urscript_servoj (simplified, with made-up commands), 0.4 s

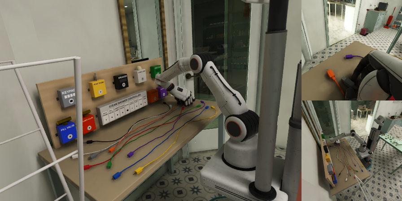R joints 19 36 78 -73 107 128, 569 -365 -2, 12 -41 -91, -96 -30 0, 11, tips 25 43 154, 25 90 156, 9 61 105, -14 57 94, -30 55 85. Torso joints 327. Base. Camera -161 821 485, 65 -70 -30, -75 -65 -10
servoj([0.3272, 0.6328, 1.3609, -1.2734, 1.8657, 2.2320])
rq_move(234)
set_thumb([0.025, 0.043, 0.154])
set_index([0.025, 0.090, 0.156])
set_middle([0.009, 0.061, 0.105])
set_ring([-0.014, 0.057, 0.094])
set_little([-0.030, 0.055, 0.085])
set_torso([0.327])
set_base([0.000, 0.000, 0.0000])

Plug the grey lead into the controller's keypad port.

servoj([0.3284, 0.6360, 1.3584, -1.2733, 1.8651, 2.2297])
rq_move(247)
set_thumb([0.025, 0.048, 0.154])
set_index([0.025, 0.086, 0.156])
set_middle([0.009, 0.062, 0.106])
